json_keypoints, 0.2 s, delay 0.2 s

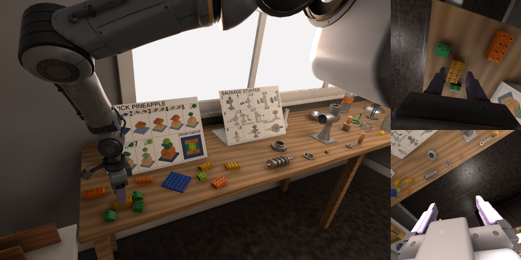R 428 -346 544, 0 0 -100, 0 -100 0, 94. L 261 570 48, 0 0 -100, 91 41 0, 48. Base. Camera -302 386 595, 88 -10 -46, -9 -99 5
{"right": {"points": [428.3, -345.7, 664.4, 428.3, -288.7, 544.4, 428.2, -402.7, 544.4]}, "left": {"points": [260.8, 570.3, 167.5, 292.0, 584.2, 47.6, 229.8, 556.7, 47.5]}, "base": [0.0, 0.0, 0.000]}

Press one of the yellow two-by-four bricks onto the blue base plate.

{"right": {"points": [428.3, -345.8, 664.1, 428.3, -288.8, 544.1, 428.3, -402.8, 544.1]}, "left": {"points": [261.8, 565.5, 164.2, 294.8, 574.3, 44.3, 229.1, 556.9, 44.2]}}
